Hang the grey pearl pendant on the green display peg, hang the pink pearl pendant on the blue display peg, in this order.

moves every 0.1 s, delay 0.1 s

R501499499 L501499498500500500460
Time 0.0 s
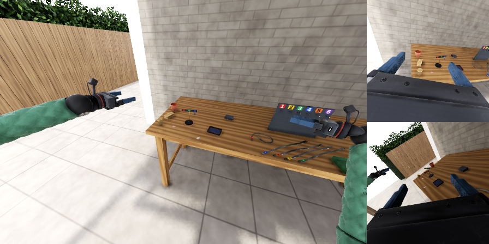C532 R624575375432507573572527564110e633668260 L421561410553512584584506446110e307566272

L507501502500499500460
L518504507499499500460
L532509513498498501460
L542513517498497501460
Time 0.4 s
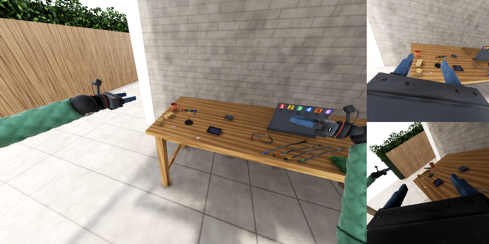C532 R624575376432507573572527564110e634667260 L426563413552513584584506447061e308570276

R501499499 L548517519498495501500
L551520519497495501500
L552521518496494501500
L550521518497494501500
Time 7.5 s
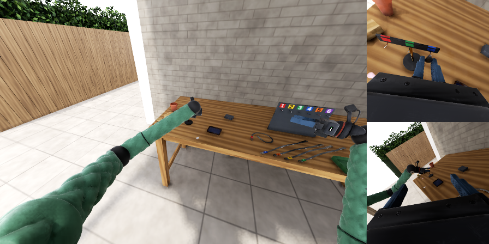C532 R623575375432507573572527564110e632667258 L517622465510566574599500487018e412623356

L499497496497500500500
L499496496497500500500
L498496496
L498495496498500500500
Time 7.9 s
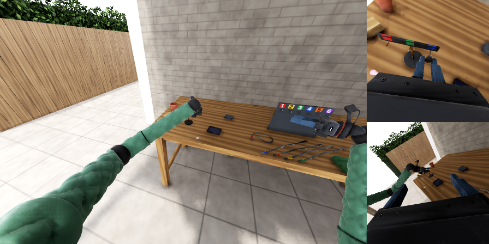C532 R623575375432507573572527564110e632667258 L517621464509570571599500487018e413622357

L498497497499500500500
hold
hold
hold
L494496496501500500500
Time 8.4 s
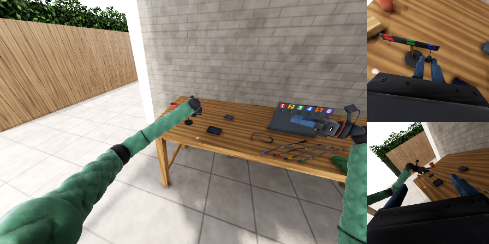C532 R623575375432507573572527564110e632667258 L517620463509570571599500487018e413621357

L487495495
L477495497501499500500
L471497501e485504494
L476499503
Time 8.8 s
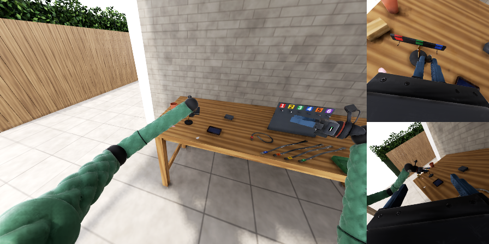C532 R623575375432507573572527564110e632667259 L511619462508569571599501488018e408621356

L486501503
L494501503
L497501502
L499500502
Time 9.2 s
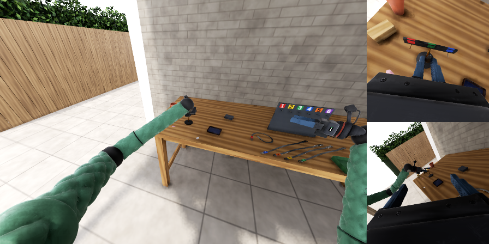C532 R623576375432507573572527564110e633667258 L506620463508570571599501488018e404622354

L499500502
hold
L500499500
hold
hold
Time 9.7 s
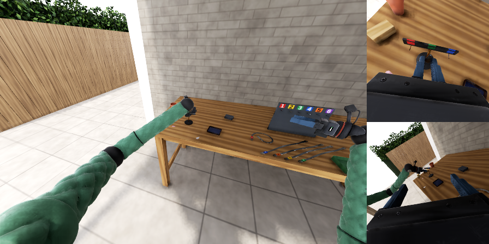C532 R623576375432507573572527564110e633667258 L506621464508570571599501488018e405622355

L499499500501500500500
L499500501
L499500502
L499500502
L499500502
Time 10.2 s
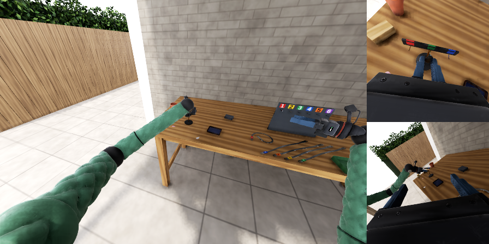C532 R623576375432507573572527564110e633667258 L506621465508569572599501488018e405622355

L499500501
hold
hold
L499499500
L499500501
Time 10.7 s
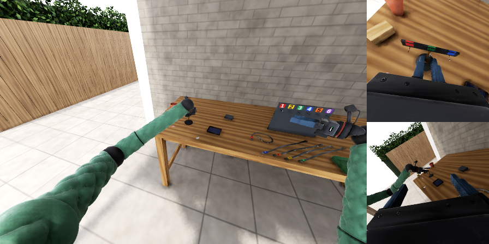C532 R623576375432507573572527564110e632667258 L507622466508569572599501488018e405622355

L499500501
L499500502
L499499502
L500498501
